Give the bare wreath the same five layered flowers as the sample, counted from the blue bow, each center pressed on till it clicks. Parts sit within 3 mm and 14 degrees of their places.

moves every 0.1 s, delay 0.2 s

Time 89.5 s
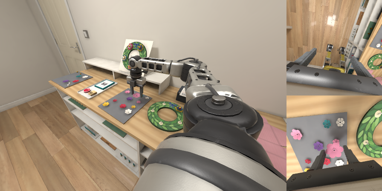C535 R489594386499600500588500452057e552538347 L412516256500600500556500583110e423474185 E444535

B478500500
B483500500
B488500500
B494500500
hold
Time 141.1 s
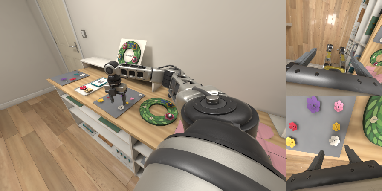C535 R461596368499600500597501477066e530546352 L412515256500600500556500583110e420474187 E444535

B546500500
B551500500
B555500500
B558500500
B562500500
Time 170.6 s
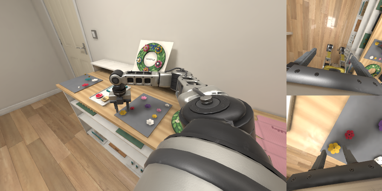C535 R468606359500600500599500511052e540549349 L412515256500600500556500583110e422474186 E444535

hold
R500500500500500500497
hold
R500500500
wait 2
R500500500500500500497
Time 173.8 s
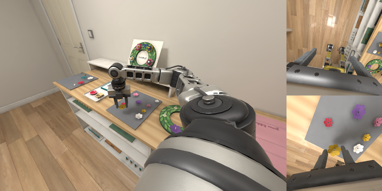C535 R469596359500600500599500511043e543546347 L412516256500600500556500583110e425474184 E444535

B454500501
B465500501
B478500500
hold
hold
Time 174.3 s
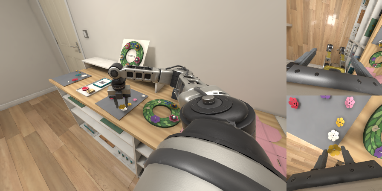C535 R468596359499600500599501511043e540546349 L412515256500600500556500583110e422474186 E444535

hold
hold
hold
hold
R501500500
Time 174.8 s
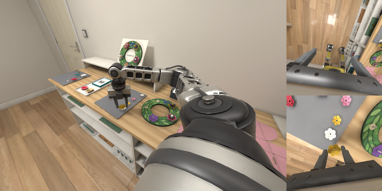C535 R469596359500600500599500511043e540546349 L412515256500600500556500583110e422474186 E444535

R510499497500497500500
R520498495500495500500
R531497492500492500500
R539497490500489500500
R544496489500488500500
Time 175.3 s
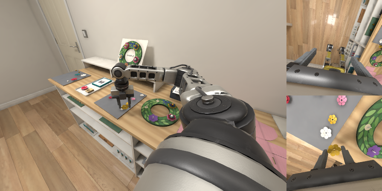C535 R476595357500600500598500518043e548544348 L412515256500600500556500583110e422474186 E444535

R546496488500489500500
R546497488499489499500
R546499488499490499500
R543502489499492500500
R539505490500493500500
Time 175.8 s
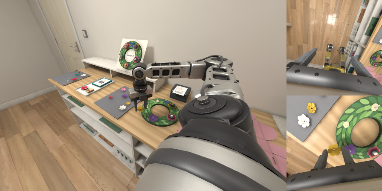C535 R501594351500600500592500538043e571530338 L412515256500600500556500583110e422474186 E444535

R528510492
R516513496e510495490
R506509499e504501497
hold
hold
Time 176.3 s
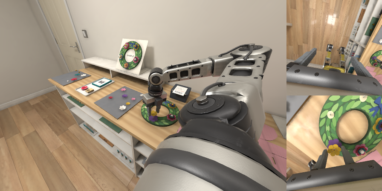C535 R514598348500600500590500544043e580523329 L412516256500600500556500583110e422474186 E444535

R500500500
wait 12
R500505500
R500511500
R500512500
R499511500
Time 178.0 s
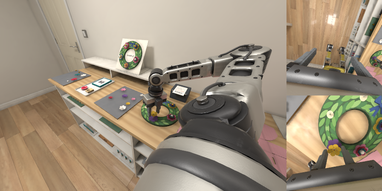C535 R514599348500600500590500544043e580523329 L412516256500600500556500583110e422474186 E444535

R500510500
R500509500
R500506500
hold
hold
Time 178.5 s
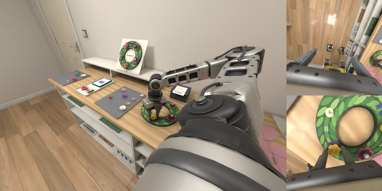C535 R513605348500600500590500544043e578524331 L412516256500600500556500583110e422474186 E444535

hold
hold
R500500501500500500507
hold
R500500500
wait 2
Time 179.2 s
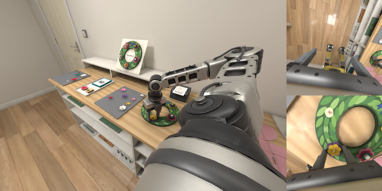C535 R513606348500600500590500544050e578524331 L412516256500600500556500583110e422474186 E444535

hold
R500488500
R498477503500500500497
R489476515500504500500
R480481529500508500497
R473488539500511500500
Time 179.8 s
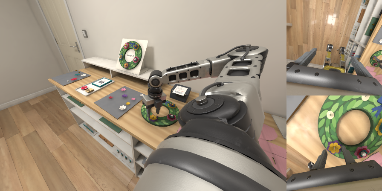C535 R512598351500600500591500542047e578524331 L412515256500600500556500583110e422474186 E444535

R470494542500514500497
R470498542500517500500
R470500542500518500497
R470500543500517500500
R470501543501515500500
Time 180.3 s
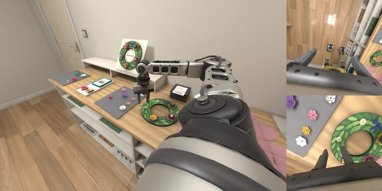C535 R496595372500600499599500516038e562537343 L412516256500600500556500583110e422474186 E444535

R471505542501513499500
R473509538501512499500e456512510
R481513527501507500500
R489514517
R496510508
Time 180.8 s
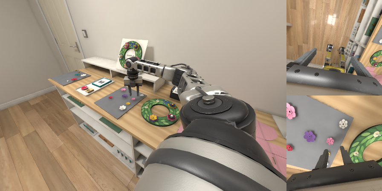C535 R482598392500600498600500494038e540545350 L412516256500600500556500583110e422474186 E444535

hold
hold
hold
hold
R500508501501501500500
R501516502501502500500
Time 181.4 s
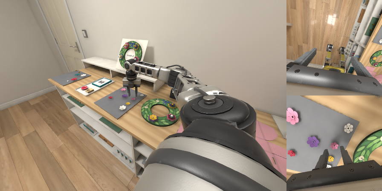C535 R481600394500600500600500494038e538546350 L412515256500600500556500583110e422474186 E444535

R501519501
R500516501
R499509500
R500503500
R500500500
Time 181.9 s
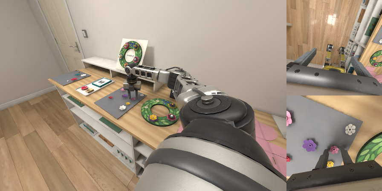C535 R481608394500600500600500492038e538549349 L412515256500600500556500583110e422474186 E444535

hold
R500500500500500500497
R500500500
R500500500500500500497
hold
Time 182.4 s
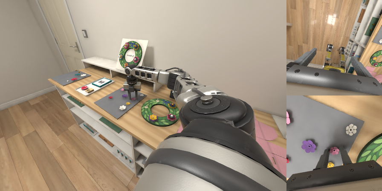C535 R481608394500600500600500492035e538549349 L412515256500600500556500583110e422474186 E444535

R500500500500500500497
hold
R500500500500500500497
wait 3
R500488500
R502477497
